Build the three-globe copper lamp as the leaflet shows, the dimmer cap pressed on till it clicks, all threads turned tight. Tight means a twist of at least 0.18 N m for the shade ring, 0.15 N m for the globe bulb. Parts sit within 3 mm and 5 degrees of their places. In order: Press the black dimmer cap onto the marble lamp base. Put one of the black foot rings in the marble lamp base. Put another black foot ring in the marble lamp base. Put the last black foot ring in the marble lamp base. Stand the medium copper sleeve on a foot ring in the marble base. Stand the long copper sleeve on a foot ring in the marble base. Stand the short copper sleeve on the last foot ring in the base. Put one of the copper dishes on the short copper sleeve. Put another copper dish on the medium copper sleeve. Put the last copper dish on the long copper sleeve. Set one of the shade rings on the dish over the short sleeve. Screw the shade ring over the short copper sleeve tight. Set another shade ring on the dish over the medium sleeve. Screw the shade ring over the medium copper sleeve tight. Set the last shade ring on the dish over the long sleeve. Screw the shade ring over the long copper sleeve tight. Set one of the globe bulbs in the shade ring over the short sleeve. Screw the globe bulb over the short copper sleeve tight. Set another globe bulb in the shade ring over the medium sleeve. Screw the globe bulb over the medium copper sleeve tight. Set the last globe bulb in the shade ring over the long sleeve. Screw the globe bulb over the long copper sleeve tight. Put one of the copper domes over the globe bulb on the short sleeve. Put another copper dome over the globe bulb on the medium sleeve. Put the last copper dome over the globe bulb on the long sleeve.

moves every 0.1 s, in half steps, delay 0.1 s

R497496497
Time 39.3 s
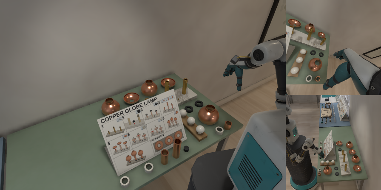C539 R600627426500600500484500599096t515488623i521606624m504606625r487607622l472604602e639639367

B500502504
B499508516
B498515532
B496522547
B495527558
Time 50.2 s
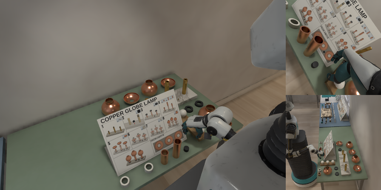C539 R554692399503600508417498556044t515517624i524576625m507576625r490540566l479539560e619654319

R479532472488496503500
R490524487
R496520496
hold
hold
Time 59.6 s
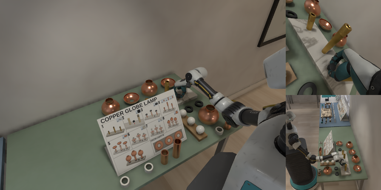C539 R552696485500600500418500557020t514528624i524563625m506563625r490543556l478542551e601656399

hold
hold
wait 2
R502496496
hold
hold
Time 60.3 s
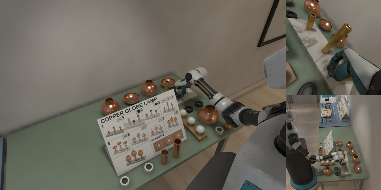C539 R552695485500600500418500557020t515528624i524563625m506563625r490543556l478542551e601656399

R500496496
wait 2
R498504498
R496512498500500498500
R496516496
R498516496
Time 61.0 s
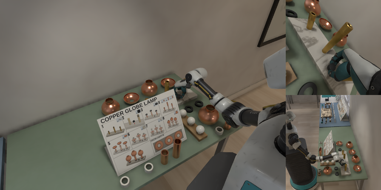C539 R552697485500600500418500557020t515528624i524563625m506563625r490543556l478542551e601657399

R500516498
R500516498
R500516498
R500512496
R500512496
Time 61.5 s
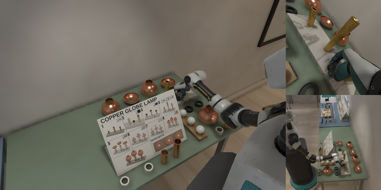C539 R552701485501600500418500557019t515528624i524563625m506563625r490543556l478542551e600657398

hold
hold
hold
R500502496
R500498496
R500494496
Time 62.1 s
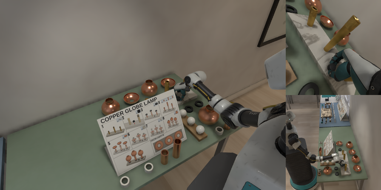C539 R552702485500600501418500557019t515528624i524563625m506563625r490543556l478542551e599657398

R500490496
R500488496
hold
hold
hold
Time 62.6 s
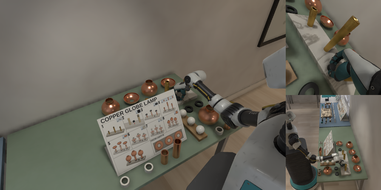C539 R552701485501600500418501557020t515528624i524563625m506563626r490543556l478542551e600657398

R500494496t502512497i499493498m500494498
Rt500499500i500499500m500499500
Rt500498500i500502500m500502500
R500494496t500496500i500504500m500504500
R500484496t500492500i500509500m500510499r500499502l500499501
R500474498t500493500m500509499r501497503l501498505
R500466498t500497500i499505500m500505500r500499505l500499503
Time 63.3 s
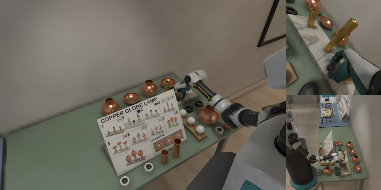C539 R552699485501600500418500557034t515521624i524570626m506571626r490542557l478542552e600657398

R500466498m500501500r500499503l501498505
R500476496r500501505l500500503
Rl500500502
Rl500500502
Rr500500502
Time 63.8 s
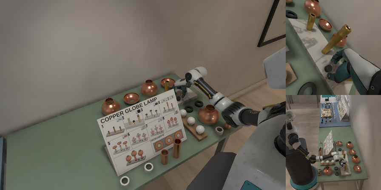C539 R552695485501600500418500557038t515520624i523573626m506574625r490542564l478540558e601656399

hold
Rt500499500i500502500m500499500
Rt500492502i499510502m499490494
Rt500481501i496521501m499478479r500499500
Rt500474499i495526498m500473461r500499501
Rt501476497i494521496m501482458l501499501
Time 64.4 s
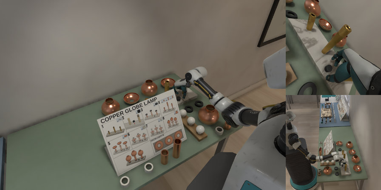C539 R552695485501600500418501557050t514507626i521590627m505556610r490541565l478540559e601656399

Ri496512497m501494474
Ri497504499m501499490
Rm500500497
hold
R500494490498500502500t500512502i500489502
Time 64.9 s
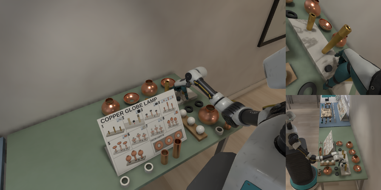C539 R552695485501600500418501557072t515488623i515606624m506544575r490540566l479539560e601656399

R503494478494502506500i500489502
R516496457484506511500t500514501i500487501
R531498435473510521500t500504501i500496501m500500499
R547504430465516527500t500501499i500498499
R562514440461520532500t500501499i500498499
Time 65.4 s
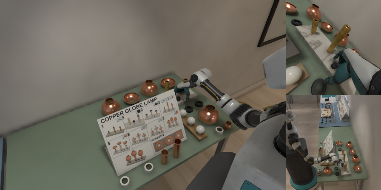C539 R555695476490599488421500561051t515502625i515592626m506544574r490540566l479539560e610658397

R566522461463522533500t500500499i500499499
R561528480467520531500t500502500i500497500
R542528494475514525500i500499500m500500501
R524528497485508513500
R506518496
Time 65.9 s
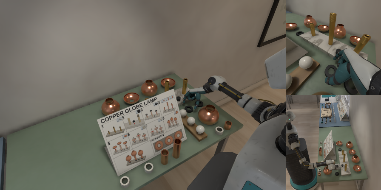C539 R567701468464587466431500572048t516503625i515588625m506544574r490540566l479539560e633653394

R500510496
hold
hold
hold
R500506500
R498516500502500502500
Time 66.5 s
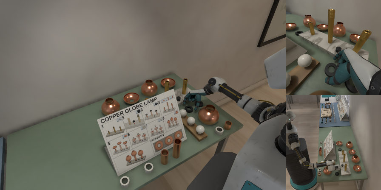C539 R568703468464586465431501573047t516504625i515589625m506544575r490540566l479539560e632653394

R498524500
R498522498t500504500i500494500
R500514498
R500506498i500494500
Rt500504500i500495500
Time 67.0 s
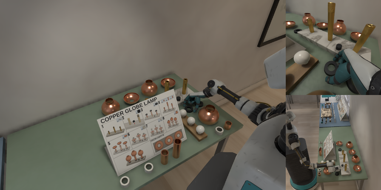C539 R568709469463586466431499573042t516507625i515583625m506544575r490540566l479539560e629655394

R500498496i500495500
Rt500503500i500495500
Rt500503500i500495500
Rt500504500i500495500
Rt499500500i500499500
Rt500505499i500495499m500500499r500500499l500500499
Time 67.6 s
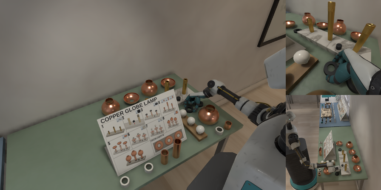C539 R568709469463586466431499573034t515511625i515577625m506544575r490540566l479539560e629655394

Rt501511499i501489498m500500497r500500497l500500497
Rt501515499i501486498l501500497
R498490498i501487498m500500497r500500497l501501497
R498478498t501516498i502485497m500500497r500500497l501501497
R496454498500502500500m500500497r500500497
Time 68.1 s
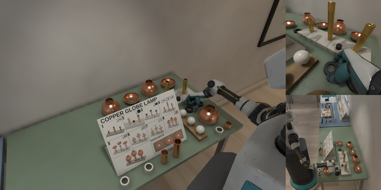C539 R567709469463586466431500573032t515512625i515575625m506544572r490540563l479539557e629655394

R492426500500504500500m500500497r500500497l500500498
R480398505500506500500m500500497r500500497l500500498
R468378509500510500500
R455368512500512500500m500500497r500501498l500501498
R449366514500512500500
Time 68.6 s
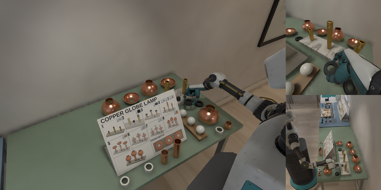C539 R564691470462586467434500575032t515512624i516575625m506544567r490540558l479540553e634650396

R445370518500508500500i501485497m500500497r499501498
R439374522500506500500
R433390525500506500500m500501498r499501499l500501499
R431416529500506500500
R427448533500508500500
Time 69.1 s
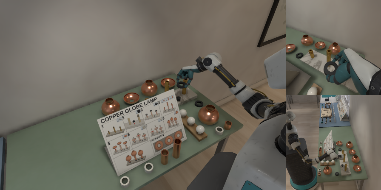C539 R550660475459586470440500580032t515512624i516575625m506544563r490541556l478541551e621647404

R422476537500510500500
R429496533500510500500
R447508524
R469514513502504500500
R490518504
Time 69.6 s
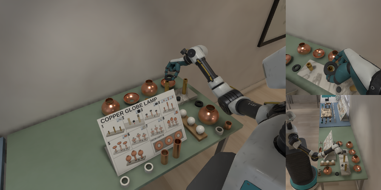C539 R533655484458586472446500584032t515512624i516575625m506545562r490542556l478542551e596644408

R500514500
hold
hold
R498498496
hold
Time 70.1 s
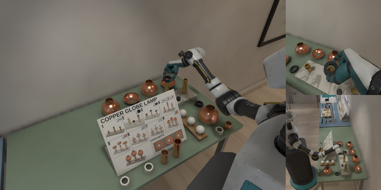C539 R532658485457586473447500585032t515512624i516575625m506545562r490542556l478542551e594645407

R500496496
hold
R502500496
R502508496502500500500
R502516498
R500522498502500502500
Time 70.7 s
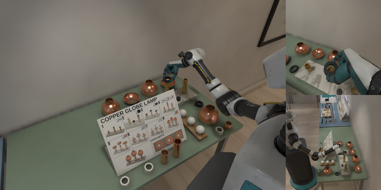C539 R532659485457586473447499585032t515512624i516575625m506545562r490542556l478542551e594645407

R500532496
R500544496
R500556496
R500568496
R500574498
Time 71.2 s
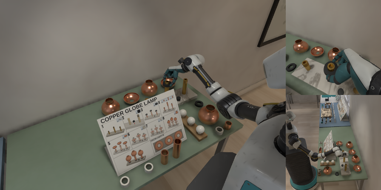C539 R532669485456586474446499584032t515512624i516575625m506545562r490542556l478542551e595649405

R500580496
R500578498
R500580496
R500574498
R500568496
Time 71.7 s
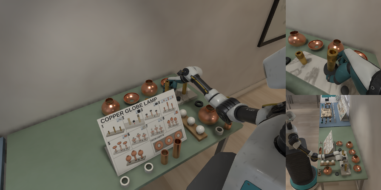C539 R532689485456586474446499584032t515512624i516575625m506545562r490542556l478542551e594652402

R500550498
R500534496
R500514496
R500502496
hold
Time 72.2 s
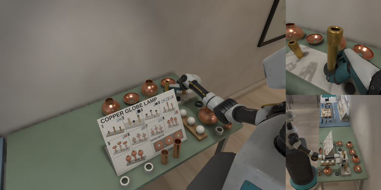C539 R532702485456586474446498584032t515512624i516575625m506545562r490542556l478542551e591653401

hold
Rt501508499i500493499
Rt500499500i500499500
Rt500498500i500502500
Rt500496500i501504500
Rt500494500i500509500m500499503r500499502l500499501
Rt500496500m500499506r501497503l501497503
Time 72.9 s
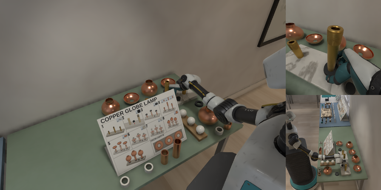C539 R532702485456586474447498584037t516510624i515578625m506545562r490542556l478542551e591653401

Rt499500500r500499506l501498505
Rm500500506
Rm500500506r500500503l500500502
Rt500501500r500500502l500500502
R500488498m500500503r500500502
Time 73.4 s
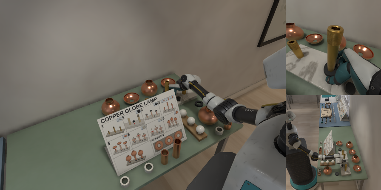C539 R532702485456586474447498584042t515507624i515585625m506544571r490540562l479539556e591653401

R500474498r500500502l500500502
R500448498r500500502
R500418496r500500502l501500502
R500388496
R500366496
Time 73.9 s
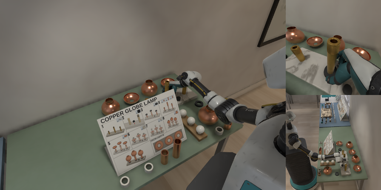C539 R532693485456586474447498585042t515508624i515585625m506544574r490540565l478539558e593653402

R500360498
R498370496
R500396496t500497500i500504500
R502430496
R516462499500504500500t500497500
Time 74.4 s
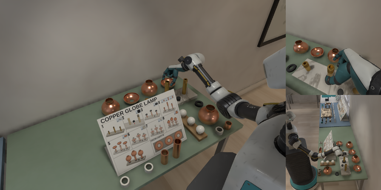C539 R532663485456586474447498585043t515507624i515586625m506544574r490540566l479539559e595647406

R538484500500512500500
R570502497500518500500
R602516490498524500500
R621532481498522500500
R621548469498514500500
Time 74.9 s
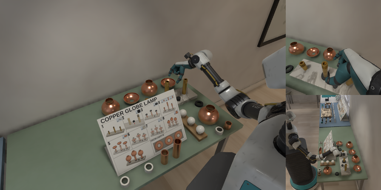C539 R544661485454586479457499590047t515505624i515589625m506544574r490540566l479539559e610649405

R616566465500506500500
R609582468500502500500
R605596476498502500500
R598602490
R590606500498504498500
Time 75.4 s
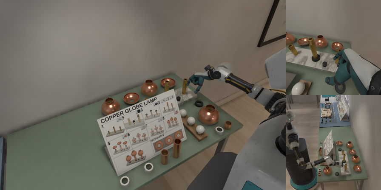C539 R572678479453586482463499593047t515505624i515589625m506544574r490540566l479539559e646640395

R570602505
R544588502
R520562501
R504536498
R498514498
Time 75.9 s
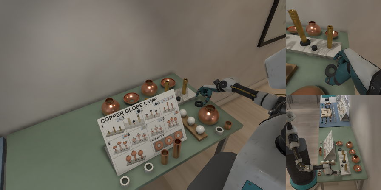C539 R587701480453586482465500594047t515505624i515589625m506544574r490540566l479539559e648643391

hold
hold
R500496498500502500500
hold
hold
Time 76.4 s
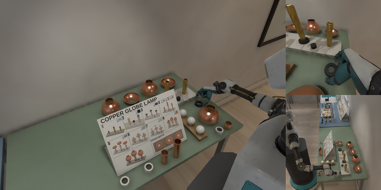C539 R587704480453586482465500594047t515505624i515589625m506544574r490540566l479539559e647645391

R498504498502500500500
R496516498
R496524498
R498522500t500505500i500494500
R500514498
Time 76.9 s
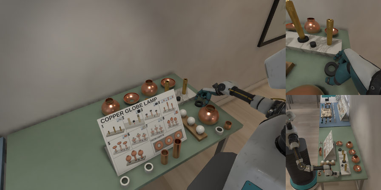C539 R587707480453586483465500594046t515505624i515589625m506544574r490540566l479539559e645648391

R500506498t500505500i500494500
Rt500504500i500495500
Rt500504500i500495500
Rt500504500i500495500
Rt500504500i500495500
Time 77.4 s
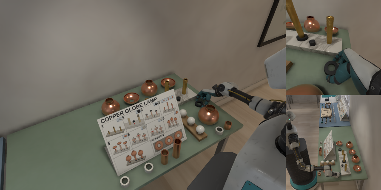C539 R587709480453586483465500594034t515512624i515579625m506544574r490540566l479539559e643649391

Rt501500500i500499500
Rt500506500i500494500m500500499r500500499l500500499
Rt501512499i501489499m500500497r500500497l500500497
Rt500515498i501486498
Rm500500497r500500497l501500497
R498490498t501516498i502484497m500500497r500500497
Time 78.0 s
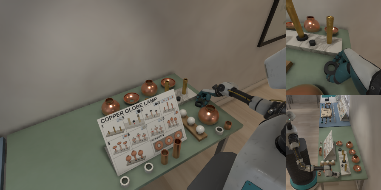C539 R587709480453586483465500594032t515514624i515577626m506544572r490540564l479539557e643649391

R498478498m500500497l501501498
R496454498m500500497r500500497l500500498
R492426500
R484398505500502500500m500500497r500501497l500500498
R473378513500504500500
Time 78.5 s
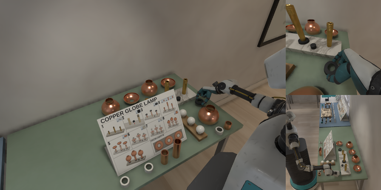C539 R587702480453586483465500594031t515514624i516577625m506544567r490540560l479539554e647645391

R465368523500508500500m500500497r500501498l500501498
R461364534500512500500
R456380542500516500500
R454406548500518500500i501485498m500501499r499501499l500501499
R450440554500516500500
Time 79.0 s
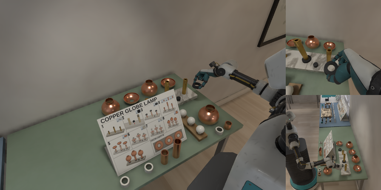C539 R579672487452587487473500596031t515514624i516577625m506544564r490541557l479540551e646636398

R444468560500514500500
R442492552500510500500i501485497r500502499l500501500
R452506538500506500500
R471514521
R488518508502502500500
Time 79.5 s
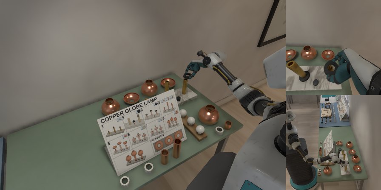C539 R566665501450586491483500599032t515514624i515577625m506545563r490543556l478542551e619644406

R498516498
R502508496
hold
hold
hold
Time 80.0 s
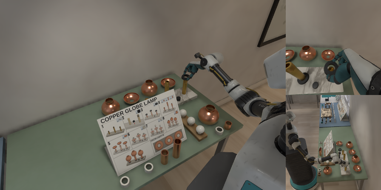C539 R565668502450586492484500599032t515514624i515577625m506545563r490543556l478542551e616646406

R500504498
R502514498
R502520498
R502524498
R500532498
R500544496
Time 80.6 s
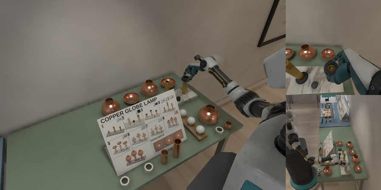C539 R565672503450586492484500599032t515514624i515577625m506545563r490543556l478542551e615647405

R500558496
R500568496
R500574496
R498576496
R500570496
